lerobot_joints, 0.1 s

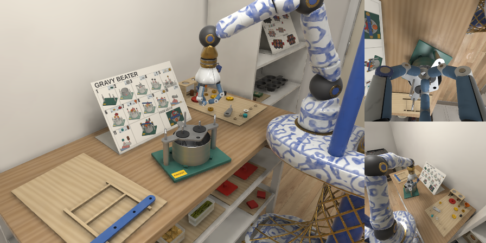R joints -56 19 -16 100 6 61 -122, 385 305 1076, 1 0 -100, -94 34 -1, 17, tips 0 -19 132, 13 7 131, -14 7 131. Torso joints 584. Base. Camera -200 1094 1526, 59 -65 -47, -74 -67 0
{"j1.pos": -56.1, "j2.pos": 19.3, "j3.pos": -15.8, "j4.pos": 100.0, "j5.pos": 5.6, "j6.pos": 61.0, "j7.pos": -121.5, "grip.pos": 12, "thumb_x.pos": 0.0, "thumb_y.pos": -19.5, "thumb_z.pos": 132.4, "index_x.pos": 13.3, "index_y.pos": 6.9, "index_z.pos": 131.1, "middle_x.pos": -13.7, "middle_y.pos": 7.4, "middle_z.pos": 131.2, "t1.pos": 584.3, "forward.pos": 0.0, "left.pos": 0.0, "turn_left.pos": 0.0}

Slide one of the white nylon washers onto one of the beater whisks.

{"j1.pos": -57.5, "j2.pos": 24.2, "j3.pos": -12.5, "j4.pos": 90.3, "j5.pos": 5.3, "j6.pos": 65.8, "j7.pos": -122.1, "grip.pos": 2, "thumb_x.pos": 0.0, "thumb_y.pos": -11.5, "thumb_z.pos": 125.4, "index_x.pos": 7.3, "index_y.pos": 1.9, "index_z.pos": 128.1, "middle_x.pos": -6.7, "middle_y.pos": 2.4, "middle_z.pos": 126.2, "t1.pos": 584.3, "forward.pos": 0.0, "left.pos": -0.2, "turn_left.pos": 0.0}
